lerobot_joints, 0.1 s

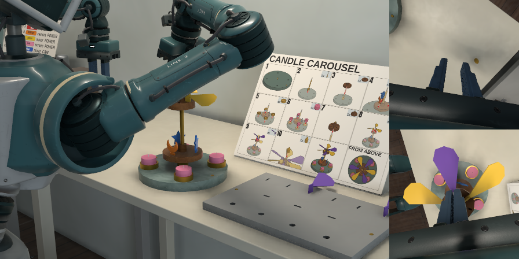R joints 120 31 -94 100 -55 81 -25, 402 -36 208, -2 30 -95, 100 8 0, 2. L joints 139 54 -116 118 -59 92 78, 360 226 176, 0 0 -100, -34 94 0, 25. Torso joints 263. Base. Camera -450 -1049 496, 64 71 -29, 74 -67 -1
{"right_j1.pos": 120.4, "right_j2.pos": 31.1, "right_j3.pos": -93.7, "right_j4.pos": 100.1, "right_j5.pos": -54.9, "right_j6.pos": 81.0, "right_j7.pos": -24.5, "right_grip.pos": 2, "left_j1.pos": 139.4, "left_j2.pos": 53.9, "left_j3.pos": -115.8, "left_j4.pos": 117.5, "left_j5.pos": -58.8, "left_j6.pos": 91.9, "left_j7.pos": 77.7, "left_grip.pos": 23, "t1.pos": 263.3, "forward.pos": 0.0, "left.pos": 0.0, "turn_left.pos": 0.0}

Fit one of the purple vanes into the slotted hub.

{"right_j1.pos": 118.7, "right_j2.pos": 33.8, "right_j3.pos": -92.9, "right_j4.pos": 101.8, "right_j5.pos": -55.0, "right_j6.pos": 78.4, "right_j7.pos": -25.4, "right_grip.pos": 0, "left_j1.pos": 139.4, "left_j2.pos": 54.0, "left_j3.pos": -115.9, "left_j4.pos": 117.5, "left_j5.pos": -58.8, "left_j6.pos": 91.9, "left_j7.pos": 77.7, "left_grip.pos": 23, "t1.pos": 263.3, "forward.pos": 0.0, "left.pos": 0.1, "turn_left.pos": 0.0}
